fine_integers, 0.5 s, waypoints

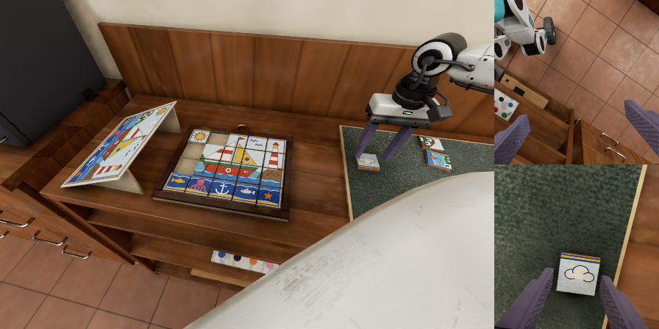R 307 -529 45, 0 0 -100, 63 78 0, 63. L 280 359 284, 0 0 -100, 0 100 0, 128. Base. Head -30 50. Camera 137 -38 465, 56 -32 -77, -50 -87 0
30655,-52933,4480,-10451,-29625,5,6299,27963,35927,28362,-23,31406,-22,12800,0,0,0,-5218,8715

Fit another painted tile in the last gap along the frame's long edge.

30640,-52704,2829,-10464,-29619,23,6299,27965,35924,28360,-23,31407,-20,12800,0,-9,-3,-5192,8697
